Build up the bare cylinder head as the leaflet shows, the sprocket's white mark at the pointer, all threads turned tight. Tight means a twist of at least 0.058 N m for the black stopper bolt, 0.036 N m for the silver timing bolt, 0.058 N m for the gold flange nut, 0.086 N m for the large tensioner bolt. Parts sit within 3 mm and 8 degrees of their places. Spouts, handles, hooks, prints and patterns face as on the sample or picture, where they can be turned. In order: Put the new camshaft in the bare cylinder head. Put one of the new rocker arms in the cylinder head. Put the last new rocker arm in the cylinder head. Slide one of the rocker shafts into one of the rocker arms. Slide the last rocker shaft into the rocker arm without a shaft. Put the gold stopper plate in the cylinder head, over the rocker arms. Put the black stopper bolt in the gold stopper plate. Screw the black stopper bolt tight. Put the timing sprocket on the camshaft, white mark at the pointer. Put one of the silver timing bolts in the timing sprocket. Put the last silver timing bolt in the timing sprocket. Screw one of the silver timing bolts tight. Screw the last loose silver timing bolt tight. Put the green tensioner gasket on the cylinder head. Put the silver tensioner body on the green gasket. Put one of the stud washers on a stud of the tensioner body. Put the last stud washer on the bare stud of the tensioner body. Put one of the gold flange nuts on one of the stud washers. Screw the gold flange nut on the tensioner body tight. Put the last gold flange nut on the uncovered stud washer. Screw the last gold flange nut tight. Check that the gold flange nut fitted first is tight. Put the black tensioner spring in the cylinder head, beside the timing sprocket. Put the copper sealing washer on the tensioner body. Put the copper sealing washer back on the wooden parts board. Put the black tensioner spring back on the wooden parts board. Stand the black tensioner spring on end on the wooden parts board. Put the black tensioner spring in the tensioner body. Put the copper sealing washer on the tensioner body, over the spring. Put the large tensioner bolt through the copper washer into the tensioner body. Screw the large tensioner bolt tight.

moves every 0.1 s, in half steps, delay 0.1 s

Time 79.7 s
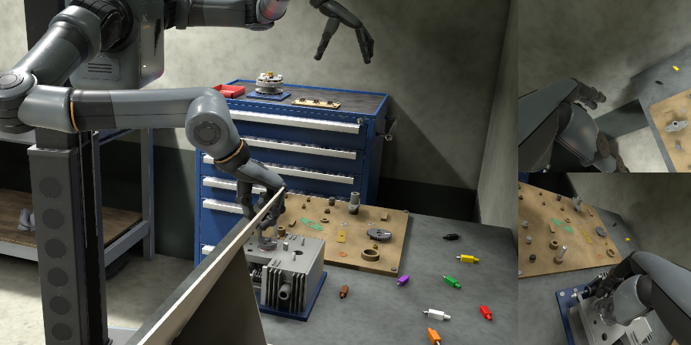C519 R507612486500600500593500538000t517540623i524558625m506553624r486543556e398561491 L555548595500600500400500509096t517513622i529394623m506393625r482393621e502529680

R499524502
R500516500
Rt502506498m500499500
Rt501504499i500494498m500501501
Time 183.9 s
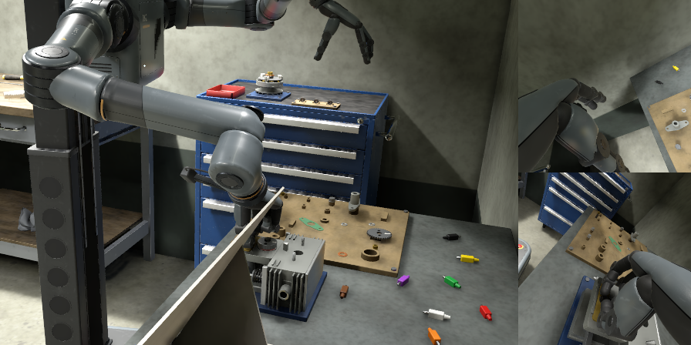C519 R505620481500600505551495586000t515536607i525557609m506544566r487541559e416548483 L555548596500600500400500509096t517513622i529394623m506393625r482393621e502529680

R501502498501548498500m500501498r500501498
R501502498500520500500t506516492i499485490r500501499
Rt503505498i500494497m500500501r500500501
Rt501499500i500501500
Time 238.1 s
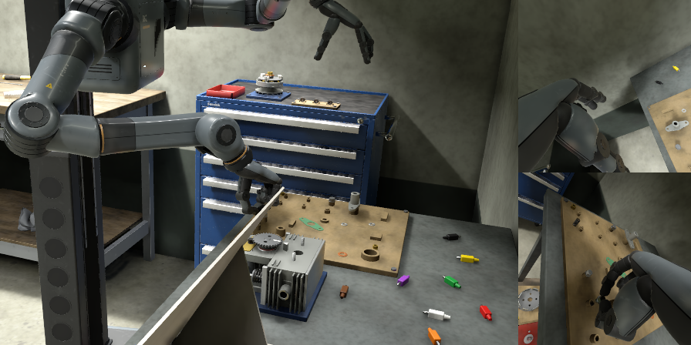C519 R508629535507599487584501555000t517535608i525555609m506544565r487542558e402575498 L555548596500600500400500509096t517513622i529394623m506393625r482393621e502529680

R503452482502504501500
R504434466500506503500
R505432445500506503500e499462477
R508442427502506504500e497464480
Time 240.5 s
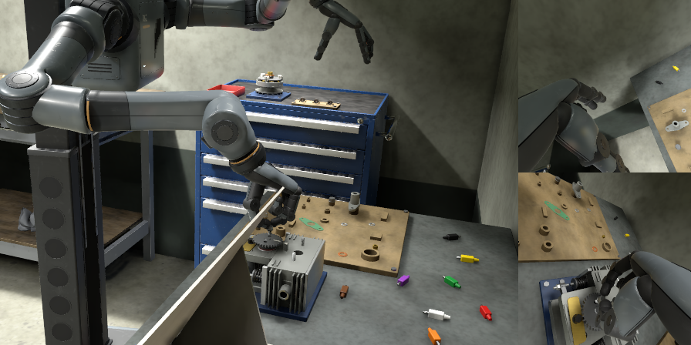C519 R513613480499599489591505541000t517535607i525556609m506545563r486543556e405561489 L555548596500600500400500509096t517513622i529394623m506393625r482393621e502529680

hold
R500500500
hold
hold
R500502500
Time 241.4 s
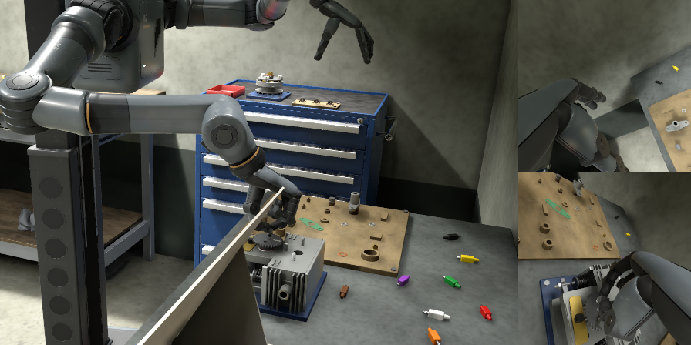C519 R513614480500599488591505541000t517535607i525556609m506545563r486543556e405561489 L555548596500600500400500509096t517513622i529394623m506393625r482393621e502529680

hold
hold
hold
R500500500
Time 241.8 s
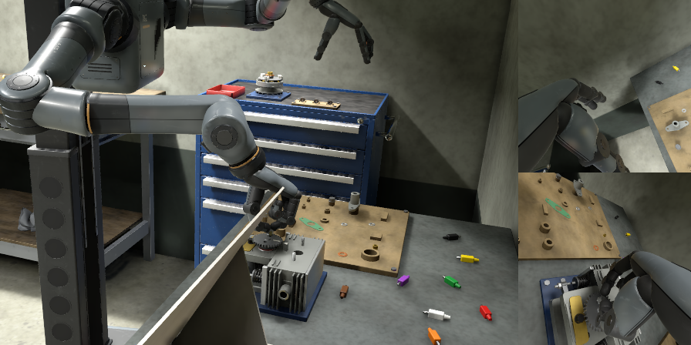C519 R513615480500599488591505541000t517535607i525556609m506545563r486543556e405561489 L555548596500600500400500509096t517513622i529394623m506393625r482393621e502529680

R499498502
R499496502
hold
R500496500500498497500
hold
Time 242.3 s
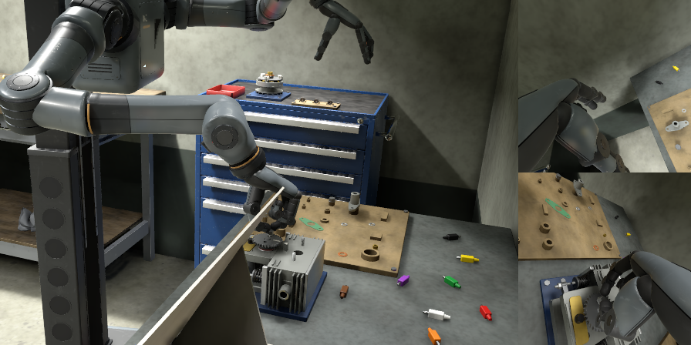C519 R513615480500599488591505541000t517535607i525556609m506545563r486543556e405561489 L555548595500600500400500509096t517513622i529394623m506393625r482393621e502529680

R500498500
R500500500
R499502502
hold
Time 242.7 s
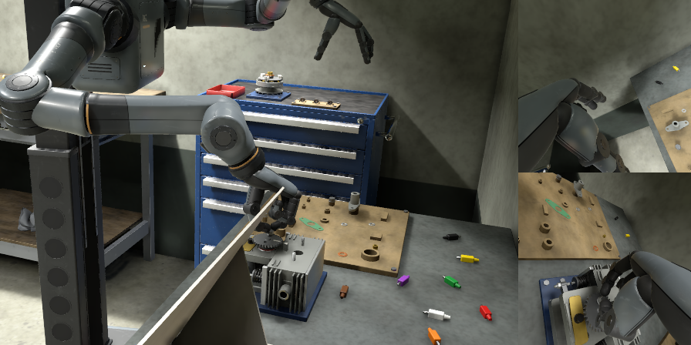C519 R513615480501599488591504542000t517535607i525555609m506545563r486543556e405562489 L555548595500600500400500509096t517513622i529394623m506393625r482393621e502529680

hold
R498502499
hold
R498502499500524500500t501507497i499493496
R498504499500566500500t501508497
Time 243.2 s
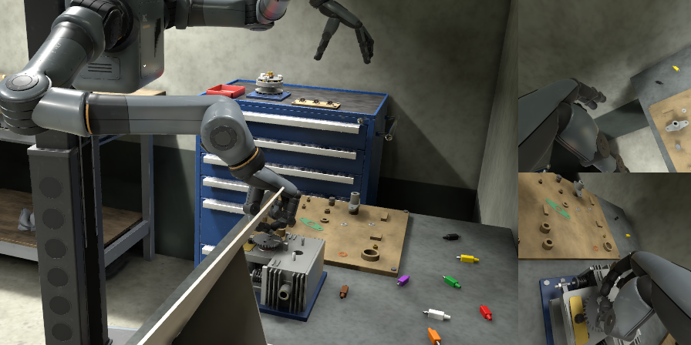C519 R513615480501599488591504540000t517535607i525555609m506545563r486543556e405562489 L555548596500600500400500509096t517513622i529394623m506393625r482393621e502529680

R497504498500598500500e480546528
R497504498500610500500
R498504496500614500500
R496504495500616500500
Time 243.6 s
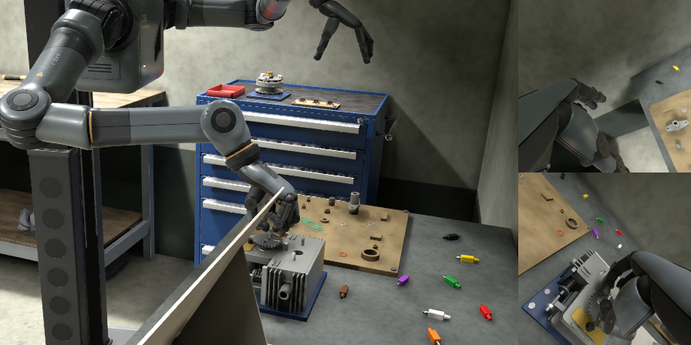C519 R512615480492599491596505472000t517536608i525556609m506545563r486543556e402569494 L555548596500600500400500509096t517513622i529394623m506393625r482393621e502529680

R495502497498614499500 L501500498
R495502497498614499500
R495502497500592500500t501504498i500496498
R497502498499548502500t500501500i500499500
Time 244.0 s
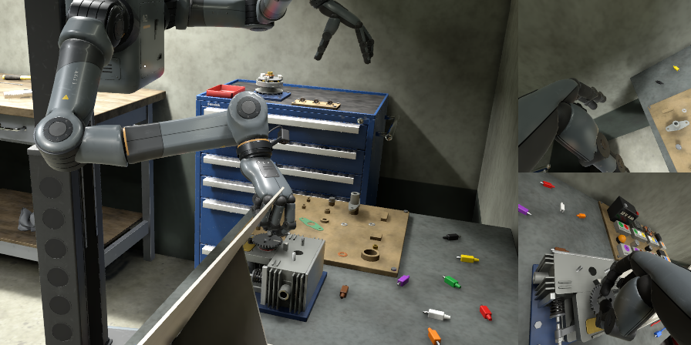C519 R512615480489599499545504411000t517536608i525556609m506545563r486543556e414582502 L555548596500600500400500509096t517513622i529394623m506393625r482393621e502529680

R497502498499514502500t500499500i500501500
R497500498500498500500t500498500i500502500 L498498496
R498498499500496500500t500497500i500503500 L498498499
R500494500t500497500i500504500m500500501r500499501
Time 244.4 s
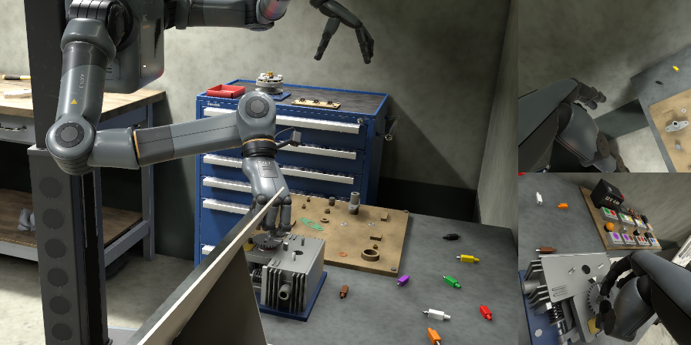C519 R511615480488599500534504406000t517534608i525557609m506545563r486543556e419585505 L555548595500600500400500509096t517513622i529394623m506393625r482393621e502529680

R502490501500498500500t500499500m500499505r500499505
R502484501m500500506r500499505
R500486500m500500506r500499505
R500492500m500500506r500499505
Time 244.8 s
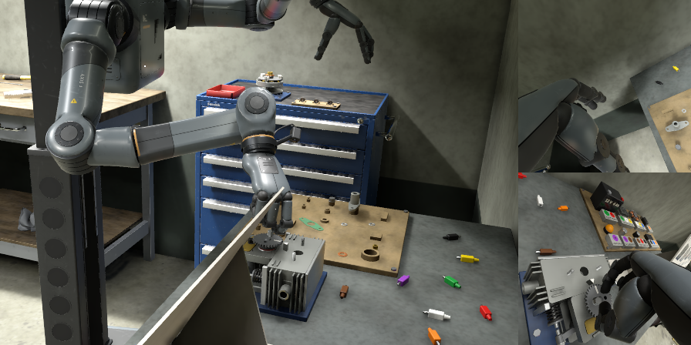C519 R511612480488599500535504407003t517532608i525560609m506544569r487542561e419584504 L555548595500600500400500509096t517513622i529394623m506393625r482393621e502529680

Rm500499505r500499504
Rr500499503
Rr500499502
Rm500500501
hold
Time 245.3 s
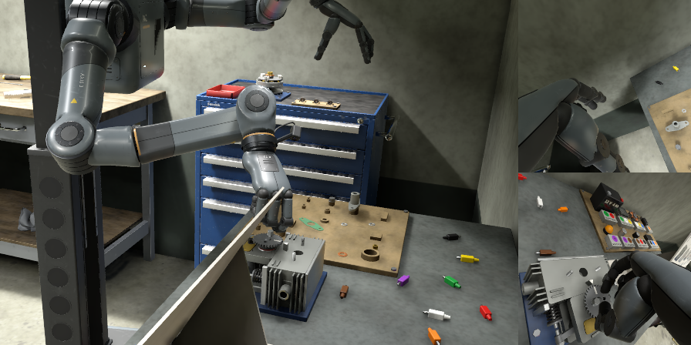C519 R511612480488599500535504407003t517532608i525560609m506543574r487540566e419584504 L555548596500600500400500509096t517513622i529394623m506393625r482393621e502529680

R499494504500498500500
R498486513500496500500t500499500i500501500
R499478536499490502500
R501476562499482502500e497498498
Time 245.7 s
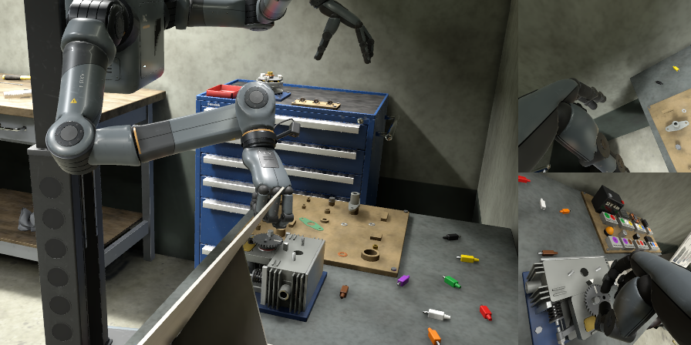C519 R511610482488599500538504407003t517532608i525561609m506544575r487540567e419584504 L555548595500600500400500509096t517513622i529394623m506393625r482393621e502529680

R499484585497476500500e493502503
R497496598499472502500t501500500e493506507
R498504604500472500500e497510510
R499506605500472500500e500510510
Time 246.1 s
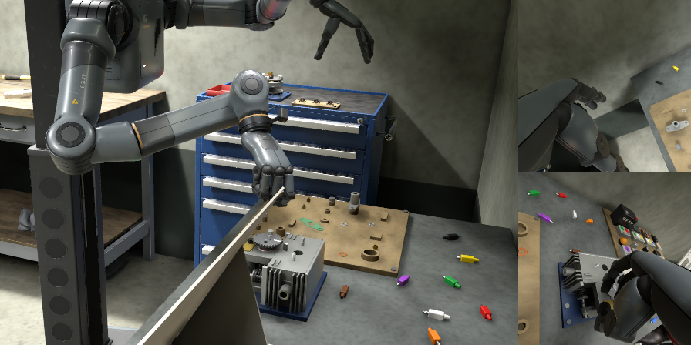C519 R511607500488599496554503416004t517532608i525561609m506544575r487540567e418584505 L555548596500600500400500509096t517513622i529394623m506393625r482393621e502529680

R499512605500472500500e505510511
R498516604499472502500 L500500500
R498522604499472502500
R498526599500472500500
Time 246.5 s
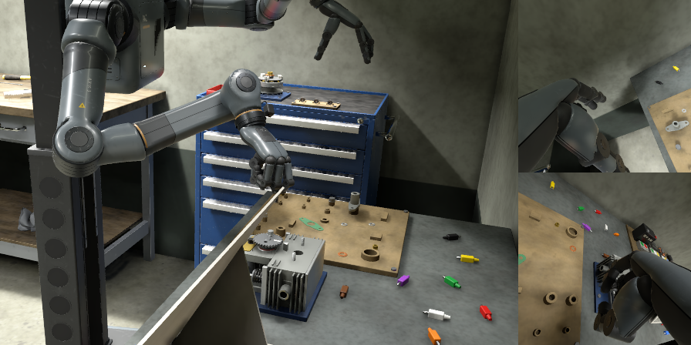C519 R511610523489599492570502429004t518532608i525561609m506544575r487540567e419587507 L555548595500600500400500509096t517513622i529394623m506393625r482393621e502529680

R499540592500472500500
R498552587500472500500
R499562568500474500500e498504506
R499568546500478500500e494500498
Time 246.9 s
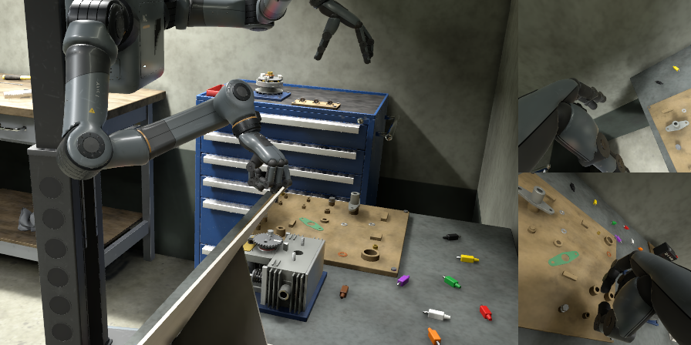C519 R511619542491599489583501445004t518532608i525561609m506544575r487540567e421590511 L555548596500600500400500509096t517513622i529394623m506393625r482393621e502529680

R499556526500484500500
R499536512501492498500
R500516503
hold
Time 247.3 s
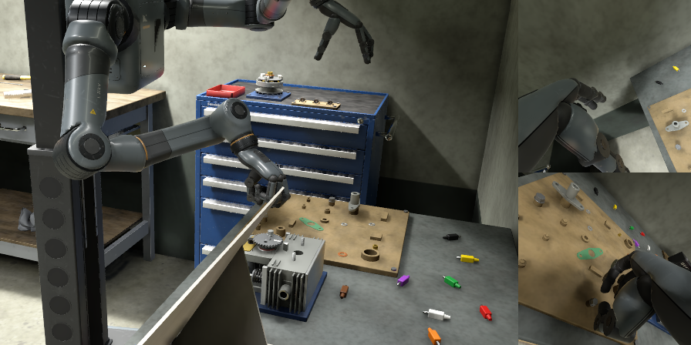C519 R511630547493599488588501453004t518532608i525561609m506544575r487540567e420590511 L555548595500600500400500509096t517513622i529394623m506393625r482393621e502529680

hold
R500504500
R500510500500498500500
R500516500
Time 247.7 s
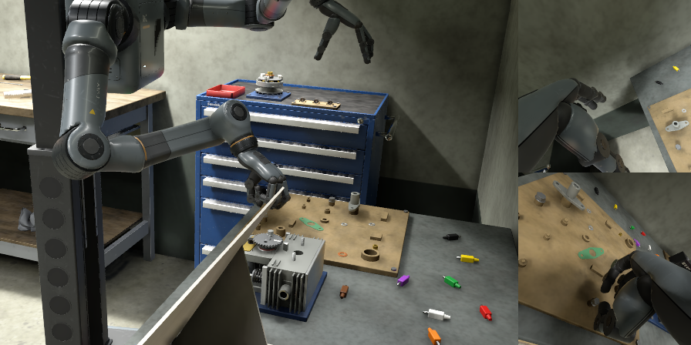C519 R511630547493599488588501453004t518532608i525561609m506544575r487540567e419590511 L555548596500600500400500509096t517513622i529394623m506393625r482393621e502529680

R501520498
R500516500
R500510500
hold
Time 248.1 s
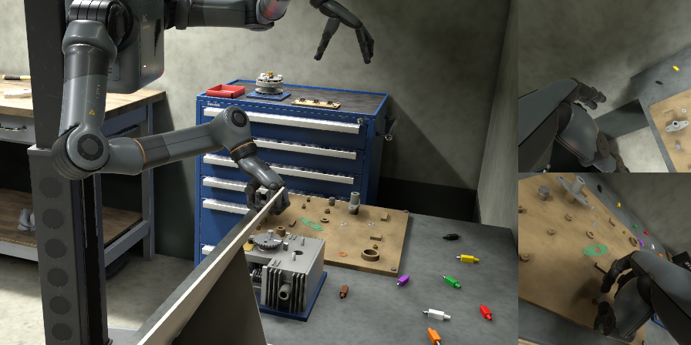C519 R511634547493599488589501454004t518532608i525561609m506544575r487540567e419590511 L555548595500600500400500509096t517513622i529394623m506393625r482393621e502529680

hold
Rt500503500i500497500
Rt500505500i500495500
Ri500495500
Rt500504500i500495500
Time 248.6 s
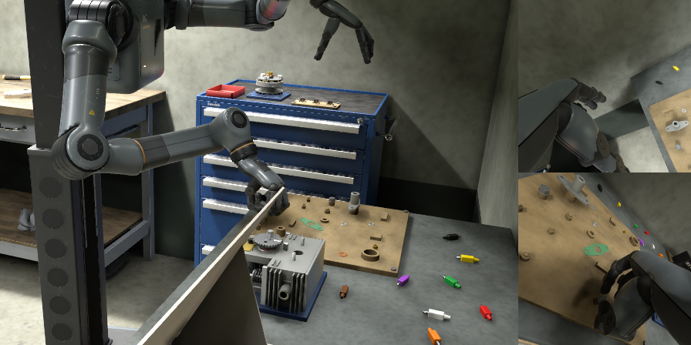C519 R511634547493599488589501454000t518534608i525559609m506544575r487540567e419590511 L555548595500600500400500509096t517513622i529394623m506393625r482393621e502529680

Rt500498499i500499499
Rt500501498i500497498m500500499r500500499
Rt501502498i500497497m500500497r500500497
R500498500i500497498
